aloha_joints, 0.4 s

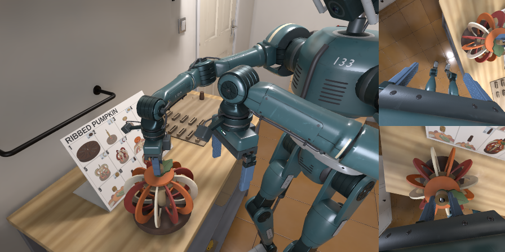R joints 78 13 -77 54 -105 91 -115, 592 -101 198, -1 1 -100, -43 -90 -1, 30. L joints 91 29 -78 93 -89 102 -116, 476 110 327, 0 0 -100, 0 -100 0, 110. Torso joints 469. Base. Camera 734 462 719, -34 -77 -54, -91 41 -1
[1.584, 0.513, -1.368, 1.625, -1.547, 1.780, -2.026, 1.00, 1.362, 0.228, -1.345, 0.943, -1.825, 1.591, -2.002, 0.28, 0.469, 0.000, 0.000, 0.000]

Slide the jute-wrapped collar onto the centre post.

[1.584, 0.512, -1.368, 1.622, -1.547, 1.780, -2.028, 1.00, 1.354, 0.222, -1.351, 0.931, -1.830, 1.578, -2.007, 0.00, 0.469, 0.000, 0.000, 0.000]
